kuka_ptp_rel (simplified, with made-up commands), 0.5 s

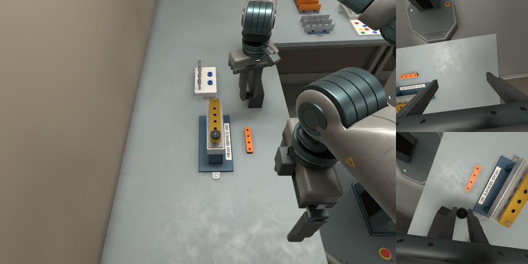R joints 114 34 -106 115 -73 80 -30, 525 -134 123, 0 0 -100, 96 28 0, 27. L joints 125 51 -100 113 117 -97 62, 504 273 247, 0 0 -100, 0 100 0, 128. Torso joints 551. Base. Camera 647 477 729, 5 -61 -79, -100 -1 -5

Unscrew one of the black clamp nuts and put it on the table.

R: PTP_REL {A1 -4.95, A2 -1.50, A3 -7.67, A4 1.54, A5 -8.50, A6 -8.63, A7 42.45}
R: GRIP(0.4)
L: PTP_REL {A1 -0.01, A2 0.03, A3 -0.01, A4 0.11, A5 -0.03, A6 0.05, A7 0.06}
